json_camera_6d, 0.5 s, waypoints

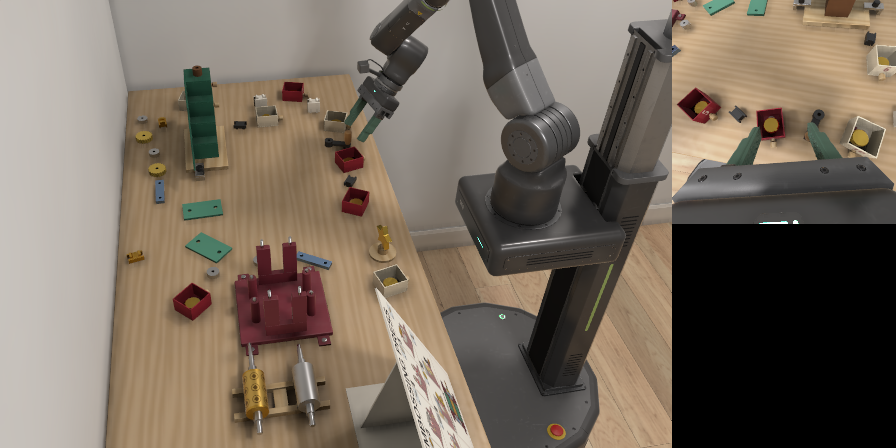R 51 -238 1773, -55 75 37, -40 -62 67, 66. Base. Camera 1097, 2 -74 -67
{"arm": {"position": [0.051, -0.238, 1.773], "rotation": [-0.732, -0.222, -0.644, -0.402, -0.622, 0.672], "gripper": 0.066}, "base": [0.000, 0.000, 0.000]}

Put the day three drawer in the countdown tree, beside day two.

{"arm": {"position": [0.080, -0.204, 1.786], "rotation": [-0.726, -0.206, -0.657, -0.431, -0.609, 0.666], "gripper": 0.066}, "base": [0.000, 0.000, 0.000]}
